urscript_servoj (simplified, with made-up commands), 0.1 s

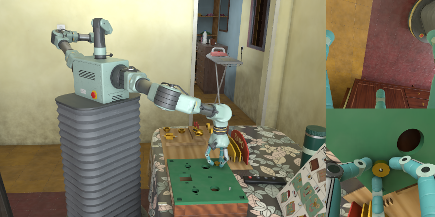R joints 87 112 -109 96 -115 81 65, 173 -666 94, 1 0 -100, 24 97 0, 31, tips 0 -23 146, 21 12 146, -23 6 146. L joints -5 115 6 104 -97 102 -107, 361 502 338, 0 0 -100, 0 -100 0, 142, tips 0 82 147, 71 -41 147, -71 -41 147. Torso joints 371. Base. Camera -886 -1297 737, 70 65 -30, 68 -73 1
right: servoj([1.5238, 1.9593, -1.8951, 1.6841, -2.0001, 1.4119, 1.1404])
right: rq_move(199)
right: set_thumb([0.000, -0.023, 0.146])
right: set_index([0.021, 0.012, 0.146])
right: set_middle([-0.023, 0.006, 0.146])
left: servoj([-0.0860, 2.0051, 0.0998, 1.8069, -1.6999, 1.7803, -1.8657])
left: rq_move(0)
left: set_thumb([0.000, 0.082, 0.147])
left: set_index([0.071, -0.041, 0.147])
left: set_middle([-0.071, -0.041, 0.147])
set_torso([0.371])
set_base([0.000, 0.000, 0.0000])

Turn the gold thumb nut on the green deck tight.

right: servoj([1.4962, 1.9569, -1.8805, 1.6843, -1.9840, 1.3987, 1.0047])
right: rq_move(196)
right: set_thumb([0.000, -0.024, 0.146])
right: set_middle([-0.022, 0.011, 0.147])
set_base([0.000, 0.000, -0.0003])
